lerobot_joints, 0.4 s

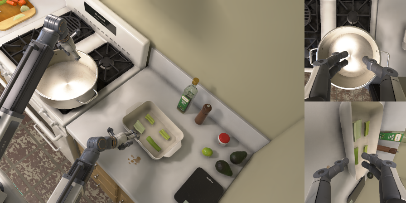R joints -23 83 55 -41 -48 49, 667 -41 87, 74 -22 -64, 65 -4 76, 30, tips 0 -24 145, 12 23 146, -12 23 146. L joints 23 110 252 2 -96 67, 693 425 295, 24 5 -97, -1 -100 -6, 34, tips 0 26 146, 12 -25 147, -12 -25 147. Torso joints 703. Camera 255 -333 1272, 46 27 -84, 68 -72 14
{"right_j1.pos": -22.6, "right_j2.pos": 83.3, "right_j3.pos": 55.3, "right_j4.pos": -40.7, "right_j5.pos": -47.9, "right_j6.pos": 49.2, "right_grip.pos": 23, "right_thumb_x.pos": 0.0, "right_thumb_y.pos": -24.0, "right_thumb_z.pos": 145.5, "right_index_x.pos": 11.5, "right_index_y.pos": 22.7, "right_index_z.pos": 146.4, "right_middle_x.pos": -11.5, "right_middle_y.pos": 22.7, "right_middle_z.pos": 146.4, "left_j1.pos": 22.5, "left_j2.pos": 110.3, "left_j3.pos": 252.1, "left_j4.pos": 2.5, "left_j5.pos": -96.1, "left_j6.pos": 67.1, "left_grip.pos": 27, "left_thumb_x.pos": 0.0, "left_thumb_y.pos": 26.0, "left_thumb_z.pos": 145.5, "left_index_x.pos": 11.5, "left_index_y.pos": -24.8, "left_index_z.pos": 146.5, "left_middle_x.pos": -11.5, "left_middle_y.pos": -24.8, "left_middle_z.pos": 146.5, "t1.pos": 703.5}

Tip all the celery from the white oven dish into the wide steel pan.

{"right_j1.pos": -21.2, "right_j2.pos": 79.0, "right_j3.pos": 77.6, "right_j4.pos": -42.7, "right_j5.pos": -43.8, "right_j6.pos": 51.7, "right_grip.pos": 11, "right_thumb_x.pos": 0.0, "right_thumb_y.pos": -15.8, "right_thumb_z.pos": 143.9, "right_index_x.pos": 11.5, "right_index_y.pos": 17.1, "right_index_z.pos": 145.4, "right_middle_x.pos": -11.5, "right_middle_y.pos": 17.1, "right_middle_z.pos": 145.4, "left_j1.pos": 22.5, "left_j2.pos": 110.3, "left_j3.pos": 252.1, "left_j4.pos": 2.5, "left_j5.pos": -96.1, "left_j6.pos": 67.1, "left_grip.pos": 27, "left_thumb_x.pos": 0.0, "left_thumb_y.pos": 26.0, "left_thumb_z.pos": 145.7, "left_index_x.pos": 11.5, "left_index_y.pos": -25.2, "left_index_z.pos": 146.6, "left_middle_x.pos": -11.5, "left_middle_y.pos": -25.2, "left_middle_z.pos": 146.6, "t1.pos": 703.5}
